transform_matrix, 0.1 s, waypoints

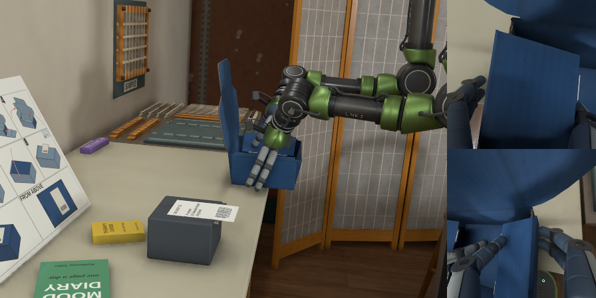R 486 -106 861, 47 31 -83, 17 -95 -26, 50, tips 0 -33 146, 12 35 147, -12 34 147. L 463 87 820, 37 7 -93, 5 -100 -6, 124, tips 0 74 144, 12 -65 147, -12 -68 146. Base. Camera 377 1386 1209, 13 -96 -24, -99 -14 6
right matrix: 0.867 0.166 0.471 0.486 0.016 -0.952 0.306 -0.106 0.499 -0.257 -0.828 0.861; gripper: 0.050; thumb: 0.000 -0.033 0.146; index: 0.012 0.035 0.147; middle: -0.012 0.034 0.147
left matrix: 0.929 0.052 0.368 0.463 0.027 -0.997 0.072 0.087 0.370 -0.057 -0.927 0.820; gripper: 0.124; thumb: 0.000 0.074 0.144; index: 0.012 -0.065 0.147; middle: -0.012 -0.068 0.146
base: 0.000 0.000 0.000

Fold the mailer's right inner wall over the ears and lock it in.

right matrix: 0.867 0.166 0.470 0.486 0.017 -0.952 0.305 -0.106 0.498 -0.257 -0.828 0.861; gripper: 0.048; thumb: 0.000 -0.034 0.146; index: 0.012 0.032 0.147; middle: -0.012 0.032 0.147
left matrix: 0.934 0.043 0.356 0.462 0.010 -0.995 0.096 0.089 0.358 -0.086 -0.930 0.813; gripper: 0.109; thumb: 0.000 0.068 0.146; index: 0.012 -0.066 0.147; middle: -0.012 -0.067 0.146
